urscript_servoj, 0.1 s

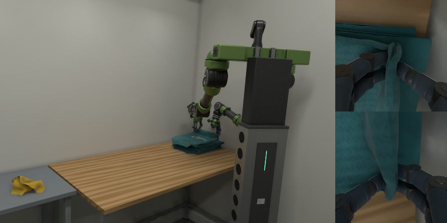R joints -20 25 82 24 -108 87, 596 -35 913, 19 -23 -95, 46 -84 29, 3, tips 0 -12 144, 12 8 146, -12 8 147. L joints -7 44 47 40 -62 115, 771 65 913, 12 -8 -99, 48 -87 13, 4, tips 0 11 143, 12 -10 146, -12 -10 146. Torso joints 660. Base. Camera -1483 868 1449, 96 -22 -16, -22 -97 5
servoj([-0.3404, 0.4450, 1.4392, 0.4237, -1.8768, 1.5112]) # right
rq_move(249) # right
set_thumb([0.000, -0.012, 0.144]) # right
set_index([0.012, 0.008, 0.146]) # right
set_middle([-0.012, 0.008, 0.147]) # right
servoj([-0.1204, 0.7655, 0.8240, 0.6973, -1.0874, 2.0009]) # left
rq_move(247) # left
set_thumb([0.000, 0.011, 0.143]) # left
set_index([0.012, -0.010, 0.146]) # left
set_middle([-0.012, -0.010, 0.146]) # left
set_torso([0.660])
set_base([0.000, 0.000, 0.0000])

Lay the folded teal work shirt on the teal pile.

servoj([-0.3390, 0.4387, 1.4409, 0.4122, -1.8684, 1.5024]) # right
rq_move(255) # right
set_thumb([0.000, 0.017, 0.127]) # right
set_index([0.012, -0.016, 0.133]) # right
set_middle([-0.012, -0.018, 0.133]) # right
servoj([-0.1230, 0.7717, 0.8029, 0.7026, -1.0738, 1.9916]) # left
rq_move(254) # left
set_thumb([0.000, -0.015, 0.128]) # left
set_index([0.012, 0.014, 0.134]) # left
set_middle([-0.012, 0.013, 0.134]) # left
set_base([0.000, 0.000, -0.0002])
